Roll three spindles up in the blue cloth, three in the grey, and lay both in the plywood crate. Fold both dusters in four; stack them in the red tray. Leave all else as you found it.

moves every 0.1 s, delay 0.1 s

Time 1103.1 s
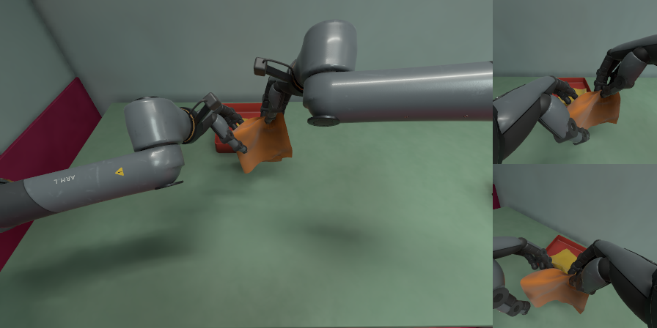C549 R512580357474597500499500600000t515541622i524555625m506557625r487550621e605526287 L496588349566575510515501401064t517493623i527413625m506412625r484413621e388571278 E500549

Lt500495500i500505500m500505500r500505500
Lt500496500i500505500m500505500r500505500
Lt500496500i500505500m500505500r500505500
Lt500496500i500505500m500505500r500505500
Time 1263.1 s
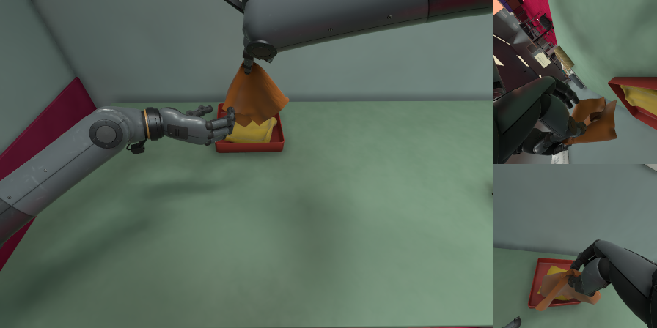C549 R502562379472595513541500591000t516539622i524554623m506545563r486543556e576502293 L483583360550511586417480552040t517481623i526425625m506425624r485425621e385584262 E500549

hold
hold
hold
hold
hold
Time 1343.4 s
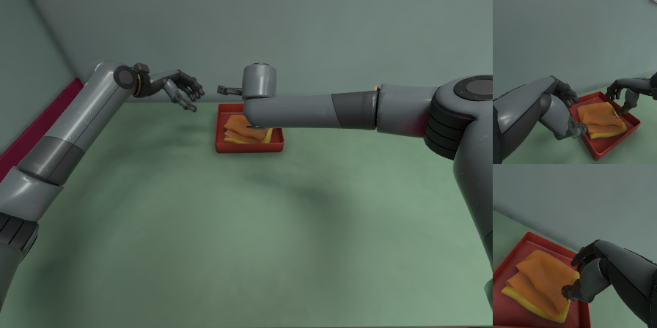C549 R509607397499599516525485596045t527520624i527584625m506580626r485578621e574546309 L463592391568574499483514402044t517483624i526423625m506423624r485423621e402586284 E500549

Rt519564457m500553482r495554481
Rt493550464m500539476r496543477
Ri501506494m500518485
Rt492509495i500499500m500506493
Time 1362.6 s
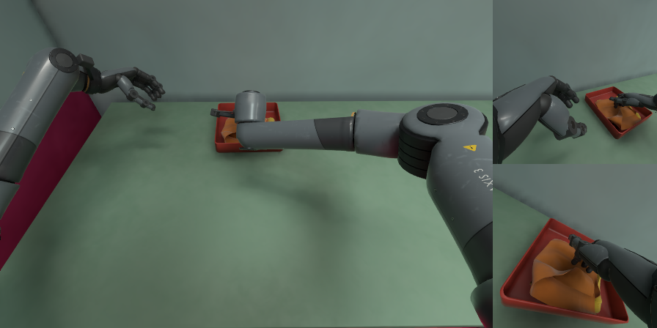C549 R500624393492599510521492597000t567595579i527584625m506585611r484587621e569557310 L436589389567574498487508401044t517483624i526423625m506423624r485423621e394581279 E500549

R500500492
R501500492
R500500493
R500500494
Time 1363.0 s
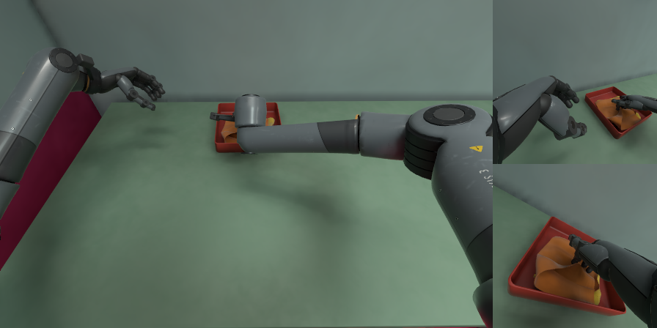C549 R500624390492599510521492597000t567595579i527584625m506585611r484587621e571557309 L436589389567574498487508401044t517483624i526423625m506423624r485423621e394581279 E500549

R500500495
hold
hold
hold
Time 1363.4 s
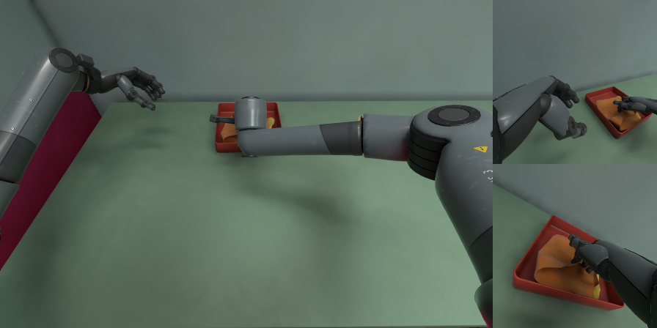C549 R500624388492599510522492597000t567595579i527584625m506585611r484587621e572557309 L436589389567574498487508401044t517483624i526423625m506423624r485423621e394581279 E500549

R500498496
R500496492
R501495491
R500494491
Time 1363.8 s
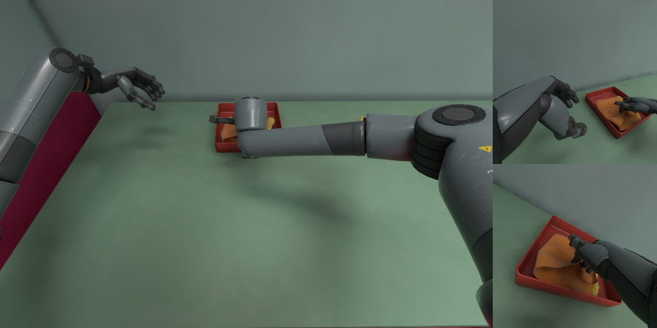C549 R500623386492599510521492597000t567595579i527584625m506585611r484587621e574556309 L436589389567574498487508401044t517483624i526423625m506423624r485423621e394581279 E500549

R500493491
R500492490e507492498
R500492489e507492498
R500492488e508494497
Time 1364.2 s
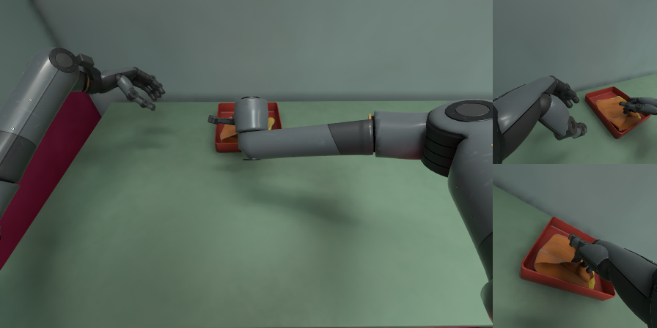C549 R500620381492599510521492597000t567595579i527584625m506585611r484587621e576554308 L436589389567574498487508401044t517483624i526423625m506423624r485423621e394581279 E500549

R500492489e506494498
R500494489500500500500
R501495490
R500497492
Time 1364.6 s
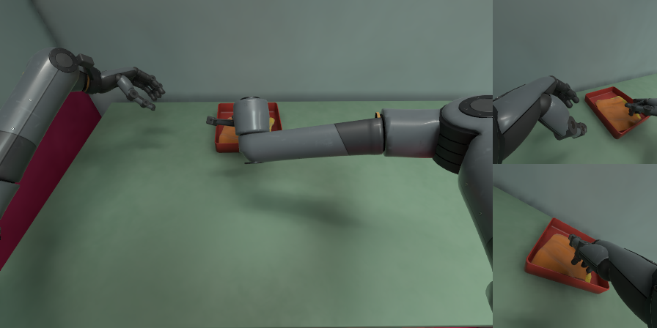C549 R500617377492599511521491597000t567595579i527584625m506585611r484587621e579552308 L436589389567574498487508401044t517483624i526423625m506423624r485423621e394581279 E500549

R500498496
hold
R500500500
R499500501
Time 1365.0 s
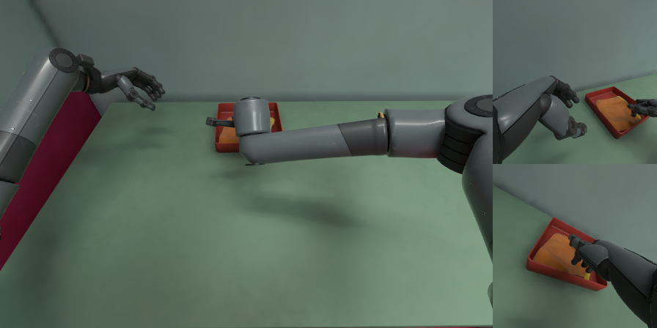C549 R500616375492599510521491597000t567595579i527584625m506585611r484587621e580552307 L436589389567574498487508401044t517483624i526423625m506423624r485423621e394581279 E500549

R499501503
R498501508
R497502512
R496502515
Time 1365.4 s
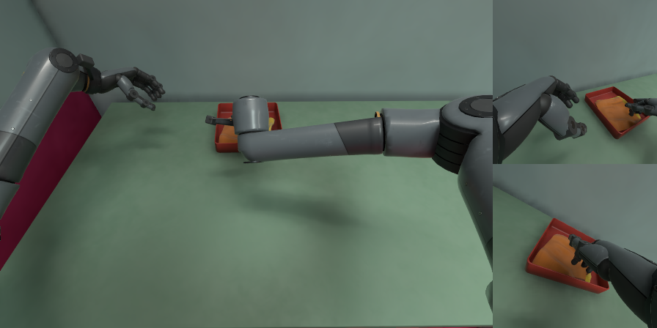C549 R500617378492599510521492597000t567595579i527584625m506585611r484587621e579552308 L436589389567574498487508401044t517483624i526423625m506423624r485423621e393581279 E500549

R495502517
R495503516
R496504514
R498506511
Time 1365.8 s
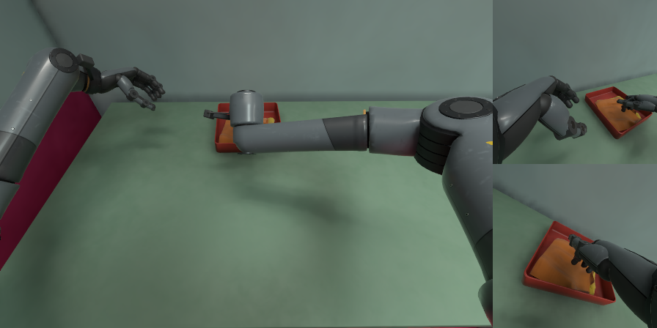C549 R498618385492599510521492597000t567595579i527584625m506585611r484587621e574554309 L436589389567574498487508401044t517483624i526423625m506423624r485423621e394581279 E500549

R499508507
R499509504
R499509502e497502500
R500507500
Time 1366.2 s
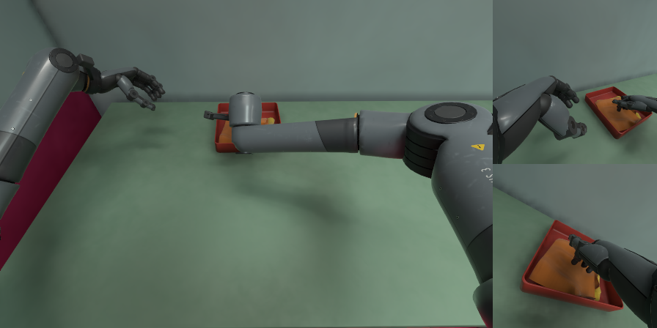C549 R497622387492599510521492597000t567595579i527584625m506585611r484587621e571556309 L436589389567574498487508401044t517483624i526423625m506423624r485423621e393581279 E500549

R501504500
hold
R500501500
hold
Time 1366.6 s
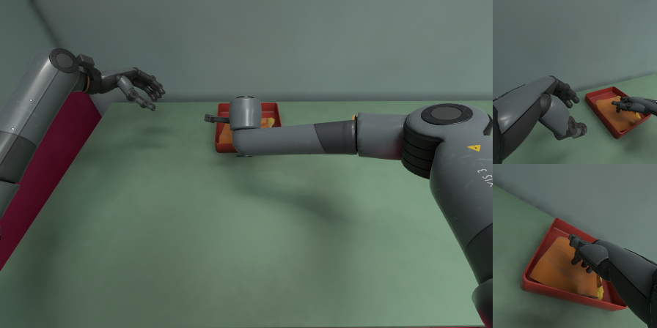C549 R497624388492599510521492597000t567595579i527584625m506585611r484587621e570557310 L436590389567574498487508401044t517483624i526423625m506423624r485423621e394581279 E500549

R500500500
hold
R500500500
R500501500
R500502500
R500502500
R500502500
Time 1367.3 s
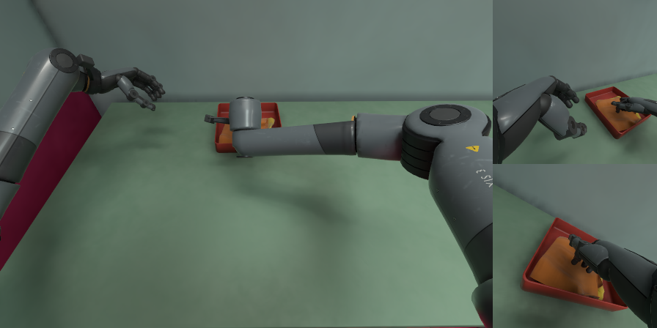C549 R497624388492599510521492597000t567595579i527584625m506585611r484587621e570557310 L436590389567574498487508401044t517483624i526423625m506423624r485423621e394581279 E500549

R500502499
R500502499
R500502500
R500503500
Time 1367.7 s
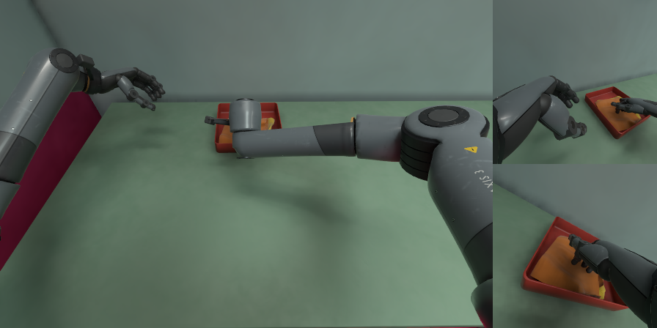C549 R497625388492599510521492597000t567595579i527584625m506585611r484587621e570557309 L436590389567574498487508401044t517483624i526423625m506423624r485423621e394581279 E500549

hold
R500502500
R500502500
R500502500
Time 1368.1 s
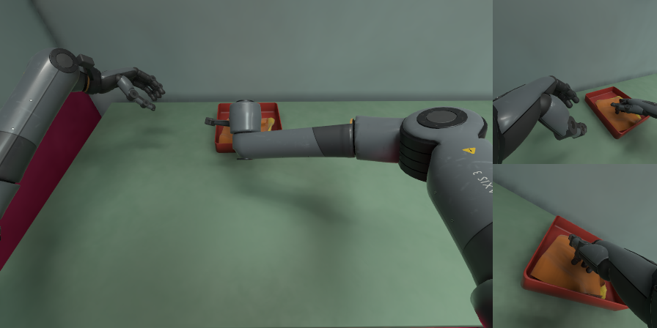C549 R497626388492599510521492597000t567595579i527584625m506585611r484587621e570558309 L436590389567574498487508401044t517483624i526423625m506423624r485423621e394581279 E500549

R500502500
R500502500
R500502500
R501503499
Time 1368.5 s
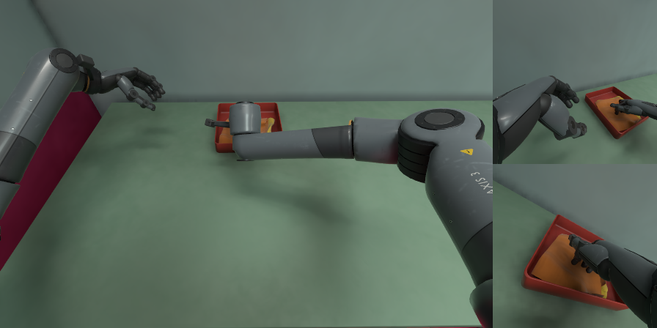C549 R497627388492599510521492597000t567595579i527584625m506585611r484587621e569559309 L436590389567574498487508401044t517483624i526423625m506423624r485423621e394581279 E500549

R500500500
hold
hold
hold
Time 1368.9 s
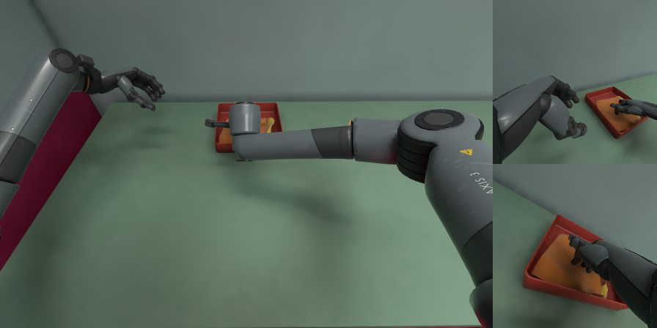C549 R497627388492599511521491597000t567595579i527584625m506585611r484587621e569559309 L436589389567574498487508401044t517483624i526423625m506423624r485423621e394581279 E500549

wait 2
R501500501
R501500503
R501500504
R501500503
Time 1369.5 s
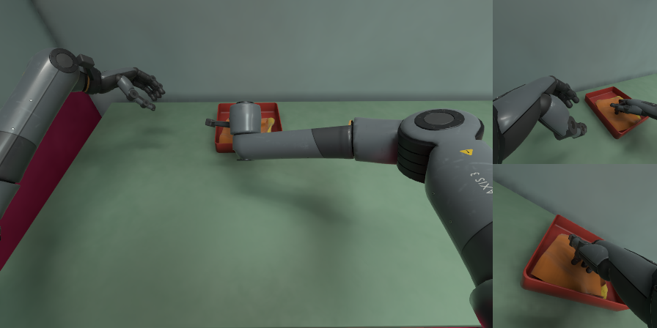C549 R497627388492599510521491597000t567595579i527584625m506585611r484586621e569559309 L436589389567574498487508401044t517483624i526423625m506423624r485423621e394581279 E500549

R501500503
R501500504
R501500504
R501500503
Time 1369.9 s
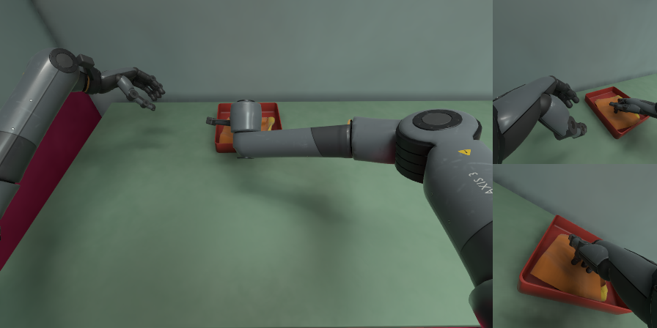C549 R498627390492599510521492597000t567595579i527584625m506585611r484586621e569559310 L436589389567574498487508401044t517483624i526423625m506423624r485423621e394581279 E500549

R501500503
R501500503
R501501503
R501501504
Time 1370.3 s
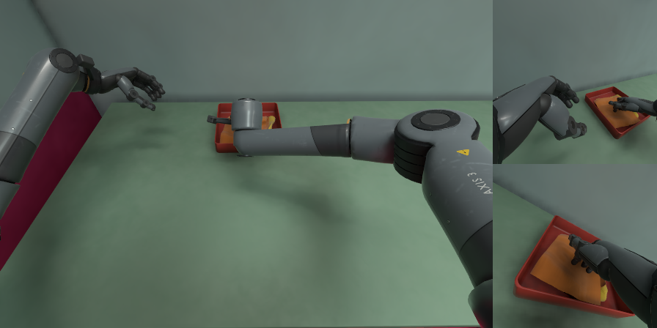C549 R498627391492599510521492597000t567595579i527584625m506585611r484586621e568559310 L436589389567574498487508401044t517483624i526423625m506423624r485423621e394581279 E500549

R502500504
R501500503
hold
hold
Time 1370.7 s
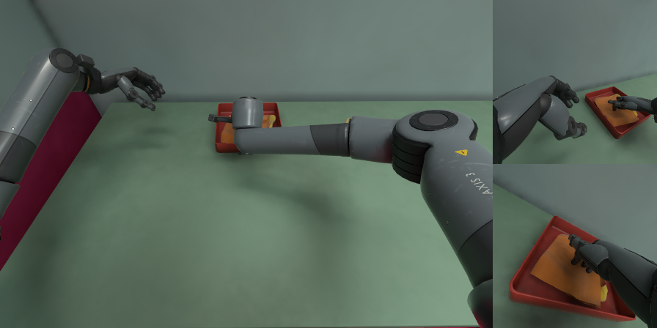C549 R499627393492599510521492597000t567595579i527584625m506585611r484586621e568559310 L436589389567574498487508401044t517483624i526423625m506423624r485423621e394581279 E500549

hold
R500499500
R500497500
R500494500
R501492500
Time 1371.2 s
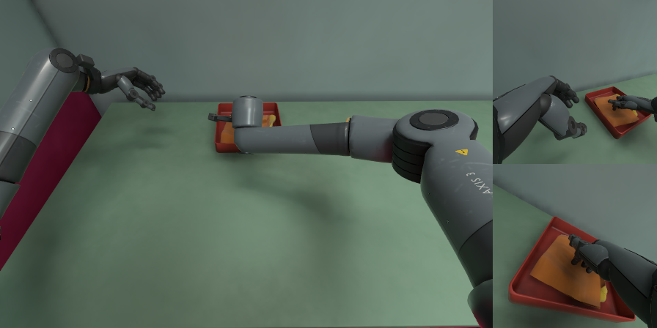C549 R498627393492599510521492597000t567595579i527584625m506585611r484586621e568559310 L436590389567574498487508401044t517483624i526423625m506423624r485423621e394581279 E500549

R501490500
R502488500
hold
R500497500
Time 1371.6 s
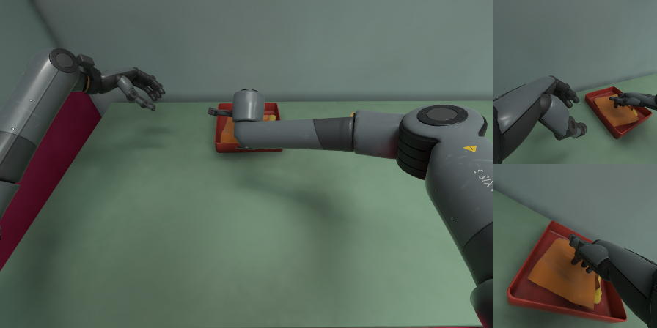C549 R499622393492599511522491597000t567595579i527584625m506585611r484586621e569557310 L436590389567574498487508401044t517483624i526423625m506423624r485423621e394581279 E500549

hold
R501499500
R503497500
R505492500
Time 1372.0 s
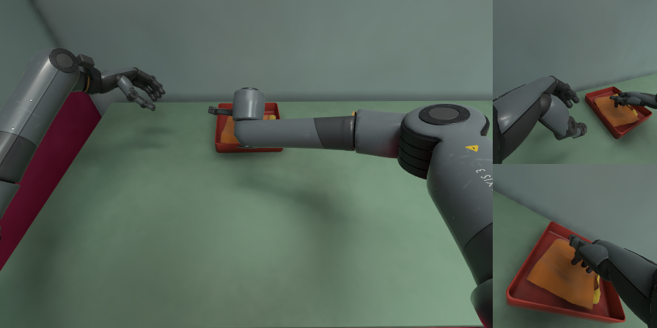C549 R499622393492599510521492597000t567595579i527584625m506585611r484586621e569557310 L436590389567574498487508401044t517483624i526423625m506423624r485423621e394581279 E500549

R509486500500499501500
R515482501500498503500
R521481502500497505500
R525481503500495507500
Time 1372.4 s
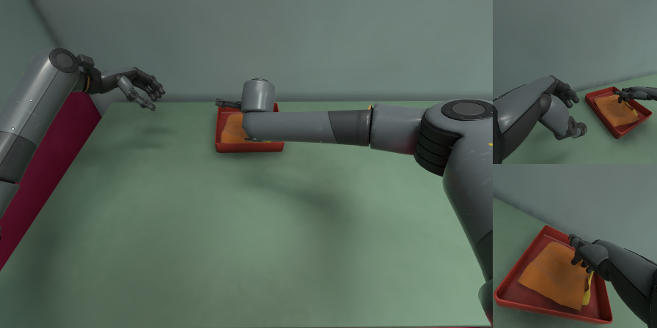C549 R504615393489599510519492598000t567595579i527584625m506585611r484586621e575554309 L436590389567574498487508401044t517483624i526423625m506423624r485423621e394581279 E500549

R529483504500494508500e532491488
R530484504500494509500e531490487
R530484504500494509500
R531484504500494509500
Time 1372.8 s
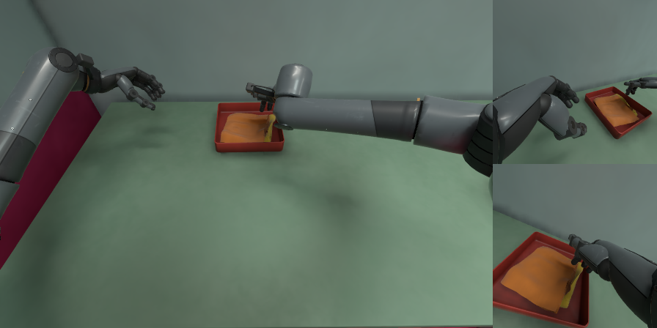C549 R516607395476597509512493599000t567595579i527584625m506585611r484586621e588550304 L436589389567574498487508401044t517483624i526423625m506423624r485423621e393581279 E500549

R531484503499494509500
R530485503499494508500
R526487504500494507500
R522490503500495506500
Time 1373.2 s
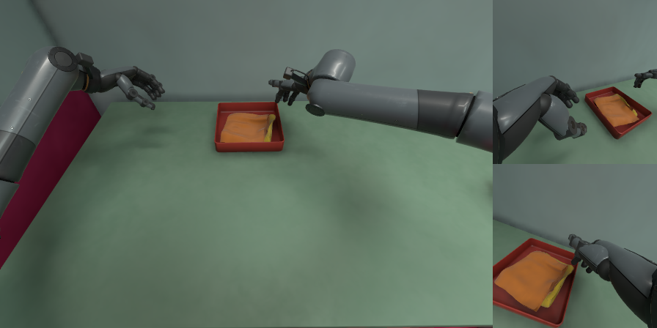C549 R529600396463593506503495600000t567595579i527584625m506585611r484586621e599547297 L436589389567574498487508401044t517483624i526423625m506423624r485423621e393581279 E500549

R515492502500497505500e507492494
R509495501e504493496
R504497501500500501500
hold
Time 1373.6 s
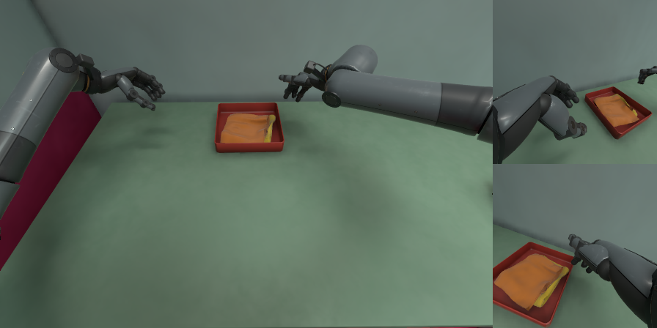C549 R534598397458591504499495600000t567595579i527584625m506585611r484586621e602544294 L436589389567574498487508401044t517483624i526423625m506423624r485423621e393581279 E500549

hold
hold
hold
Rt509488508i500505501m500502502
Rt510458527i501512501m500508507r500505501
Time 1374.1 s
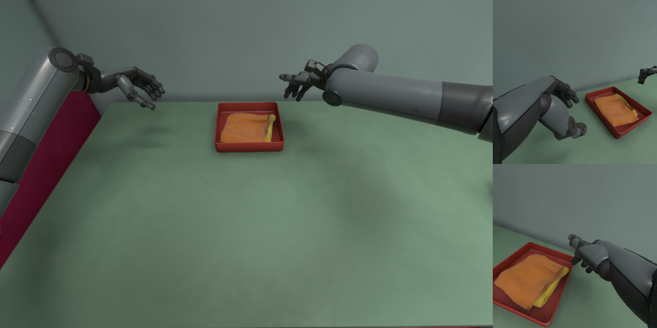C549 R534598397457590504499495600000t567594580i527584625m506585611r484586621e602544294 L436589389567574498487508401044t517483624i526423625m506423624r485423621e393581279 E500549

Rt490428540i502517499m500514510r499512501
Rt450412535i501515498m500518511r499515500
Rt444432517i501510498r499515499
Rt463462501m500507503r499509499
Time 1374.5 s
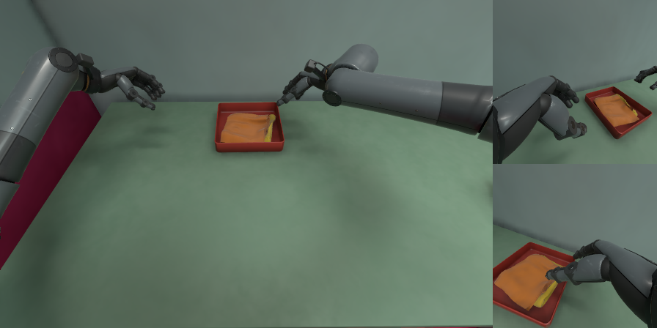C549 R534598397458590504499495600075t546512625i529604624m506603623r483600622e602544294 L436589389567574498487508401044t517483624i526423625m506423624r485423621e393581279 E500549

Rt487484496
Rt492494498
hold
hold
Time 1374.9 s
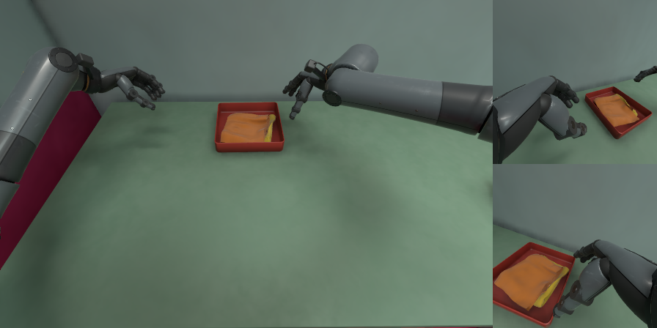C549 R534598397458590504499495600096t519487622i529605624m506607625r482607621e602544294 L436589389567574498487508401044t517483624i526423625m506423624r485423621e393581279 E500549

R500500499
R501499496 L500499497t500506500i501494500m500494500r499494499
R504497493500499500500 L500497494t500512500i501489500m500489500r499489500
R508492486500499499500 L500495488500499501500t500516500i501485500m500485500r499484500
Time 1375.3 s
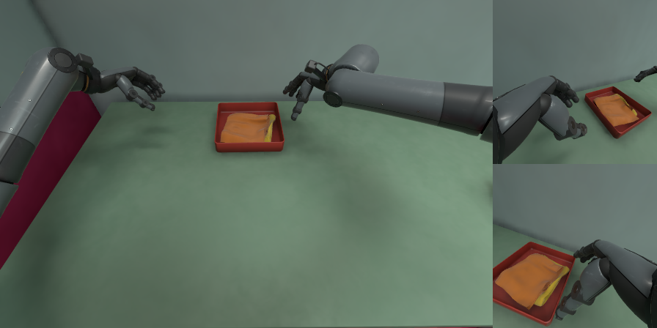C549 R535597396458590504499495600096t517487622i529605624m506607625r482607621e603544293 L436589388567574498487508401050t517486624i527420625m506419625r484419621e393581278 E500549

R510489480501499499500 L501493483t500518500i502483500m500483500r498483500
R512487475501498499500 L500491478499499501500t500517498i502484499m500483500r499486499
R514486471 L500490476499499501500t501513498i501488499m500486500r499488500
R515485470500498499500 L501490476r499492500
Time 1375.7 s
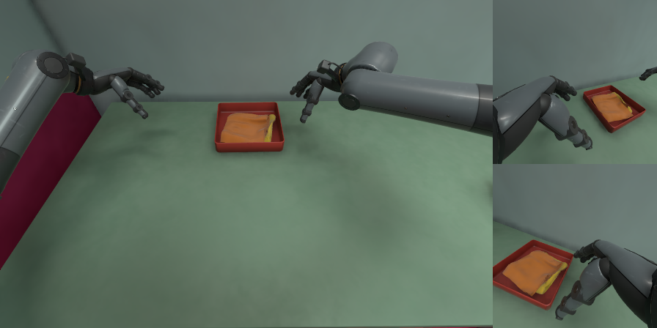C549 R539592387459591505497493600096t517487622i529605624m506607625r482607621e609541287 L436586380566575498489508401093t516508623i529398624m506398625r483399621e389581273 E500549

R515485471 L501490475500500501500i500498499
R514485471500498499500 L501490475499500502500t500501500
R514486471500498499500 L500489476499499502500
R515485471500498499500 L501489476499499501500
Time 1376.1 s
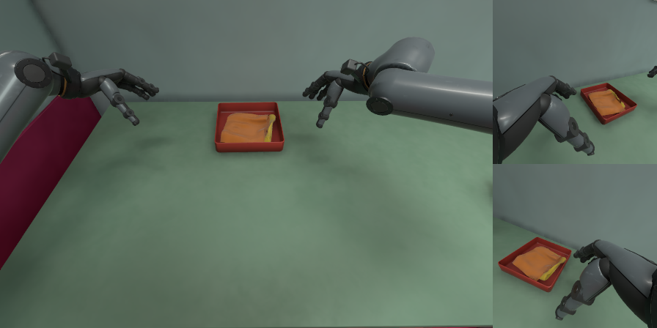C549 R546586374460592505495493600096t517487622i529605624m506607625r482607621e617536274 L436581369564577499490507401096t517513622i529398625m506393625r482393621e384580264 E500549

R515485471500498499500 L501490475499499501500
R515485470500498499500 L500490475
R514485471500498499500 L500491476499500501500e492493481
R513486474 L500491479499500502500
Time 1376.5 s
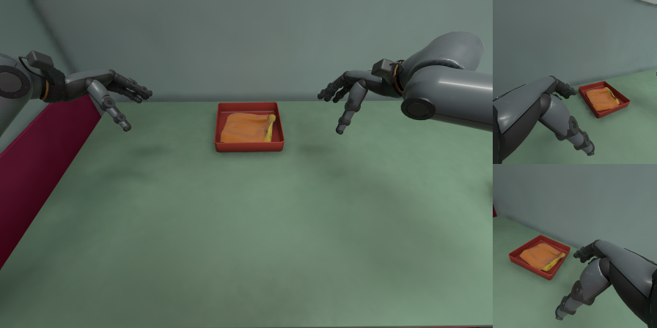C549 R553580361461592505492492599096t517487622i529605624m506607625r482607621e622531260 L436577359563578500492506401096t517513622i529398625m506393625r482393621e380579256 E500549

R511489478500498500500 L501492482
R508493485 L501495487
R505495492 L500497493500499500500
R502498496500500499500 L500499497
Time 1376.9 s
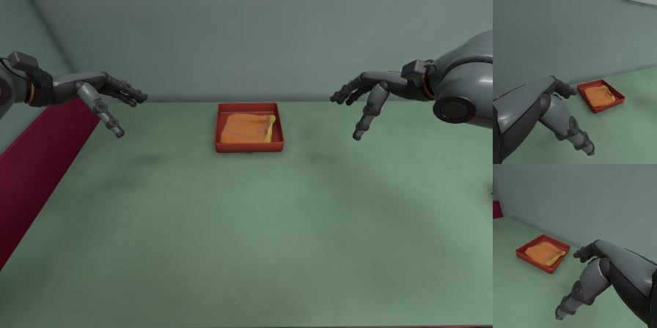C549 R557576353462592504490491599096t517487622i529605624m506607625r482607621e623527249 L436574352562579500492506400096t517513622i529398625m506393625r482393621e378577250 E500549

hold
R500500500
hold
hold
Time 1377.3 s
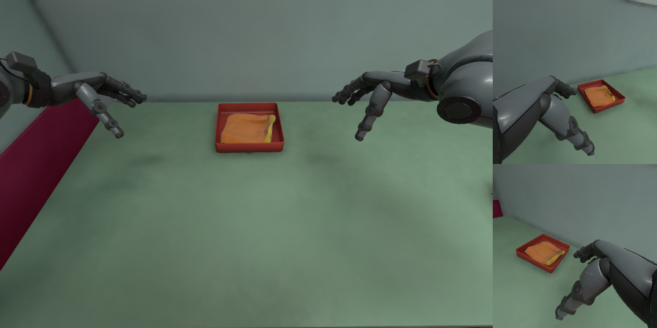C549 R557576352462593505490491599096t517487622i529605624m506607625r482607621e624527248 L436574351562579500493506400096t517513622i529398625m506393625r482393621e378578249 E500549

hold
hold
hold
hold
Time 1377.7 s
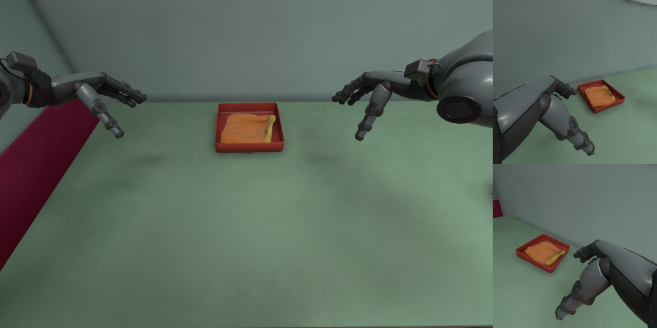C549 R557576352462593505490491599096t517487622i529605624m506607625r482607621e624527248 L436574351562579500493506400096t517513622i529398625m506393625r482393621e378578249 E500549

hold
hold
hold
hold
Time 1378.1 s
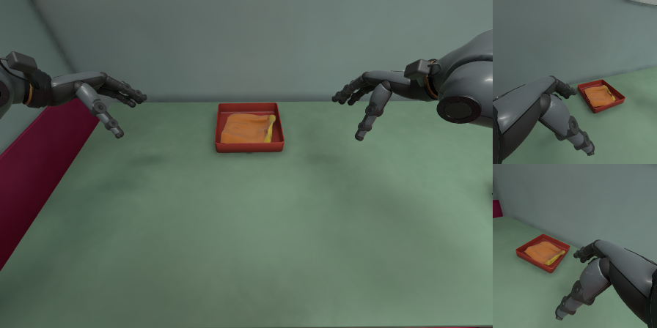C549 R557576352462593505490491599096t517487622i529605624m506607625r482607621e624527248 L436574351562579500493506400096t517513622i529398625m506393625r482393621e378578249 E500549

done
